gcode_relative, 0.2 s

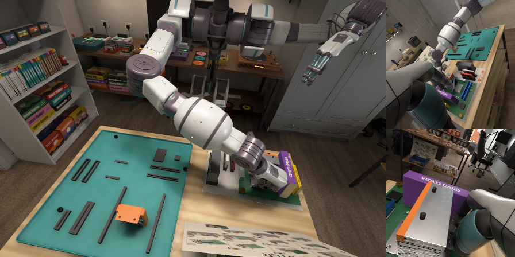R 677 284 60, -18 4 -98, 19 98 1, 0, tips 19 47 153, 24 77 155, 9 56 79. L 330 429 385, 0 0 -100, -77 64 0, 119, tips 21 12 152, 34 -127 155, 9 -129 155. Base. Camera 1107 16 694, -74 -7 -67, -15 99 7

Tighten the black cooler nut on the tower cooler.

T1 G91 G1 X-0.4 Y-0.4 Z0.1 A0.0 B0.0 C-4.4 S0.4
T1 M100 (index) -0.3 1.0 0.7
